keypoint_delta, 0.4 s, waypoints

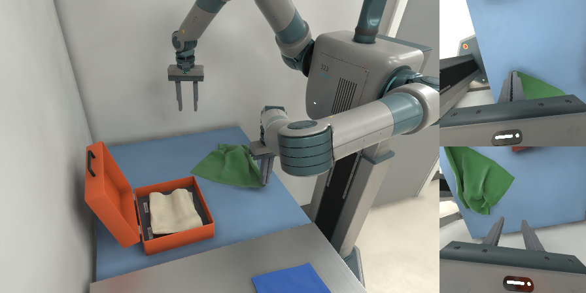R -116 530 1037, 1 100 0, -100 0 2, 48. L 176 700 802, 0 100 0, -95 0 -32, 2. Base. Camera 749, 1 57 82, 100 -2 0

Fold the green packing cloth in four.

R501500500500500499500500499 L480500500504500501496500499 B483507501
